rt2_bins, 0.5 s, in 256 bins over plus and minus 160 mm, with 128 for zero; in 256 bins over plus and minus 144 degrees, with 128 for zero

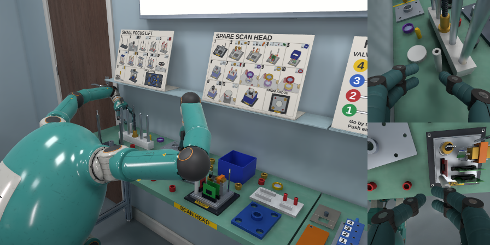R 354 -354 154, 1 0 -100, -1 -100 0, 7, tips 0 -13 146, 12 12 147, -12 12 147. L 614 349 85, -6 -75 -66, -94 26 -20, 30, tips 0 24 146, 12 -23 147, -12 -23 146. Base. Camera -376 -953 651, 71 62 -34, 66 -76 0

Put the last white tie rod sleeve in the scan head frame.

0 128 128 128 128 128 128 240 128 128 128 128 128 128 128 128 128 112 101 116 139 134 119 194 128 128 128 128 128 128 128 128 128 128 128 128
